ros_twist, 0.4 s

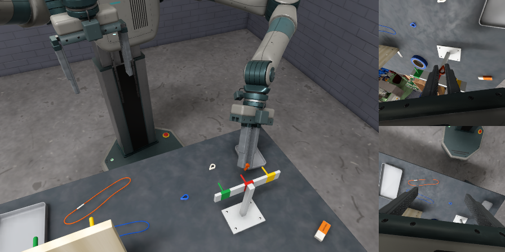R 476 -216 383, 0 0 -100, 0 100 0, 128. L 762 51 152, 46 -45 -77, 17 89 -43, 17. Camera 1052 -327 762, -59 38 -71, 54 84 0

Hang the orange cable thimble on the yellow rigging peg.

right_twist: {linear: {x: 0.000, y: 0.001, z: 0.000}, angular: {x: 0.00, y: 0.00, z: 0.00}}
right_gripper: {position: 0.128}
left_twist: {linear: {x: 0.013, y: 0.053, z: 0.000}, angular: {x: -0.09, y: 0.01, z: 0.00}}
left_gripper: {position: 0.009}
